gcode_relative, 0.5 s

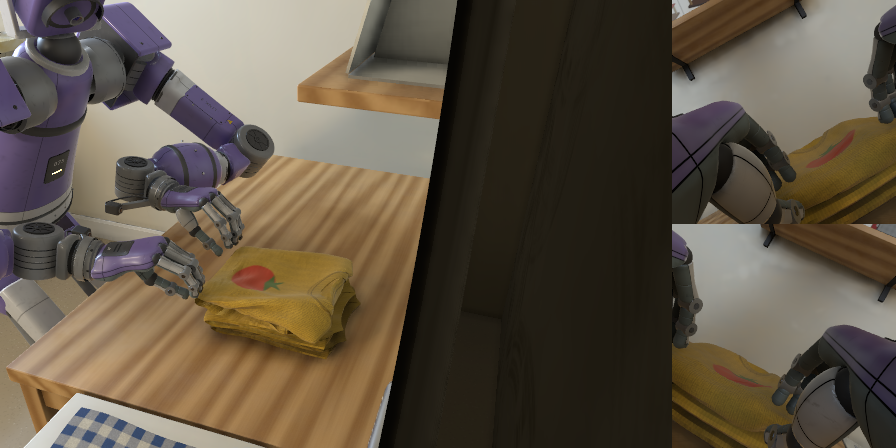R 473 -168 80, 60 32 -73, 70 22 67, 18, tips 15 30 124, 21 63 125, 4 63 125, -13 64 122. L 450 -39 79, 67 -10 -73, -74 -3 -67, 18, tips 15 -30 125, 21 -63 126, 4 -63 125, -13 -63 122. Base. Camera 942 -735 592, -32 81 -49, 92 39 3

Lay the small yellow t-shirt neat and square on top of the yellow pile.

T1 G91 G1 X0.0 Y-1.8 Z24.2 A-1.7 B6.0 C-0.2 S18.2
T2 G91 G1 X0.3 Y1.6 Z24.8 A0.0 B6.2 C0.0 S18.1
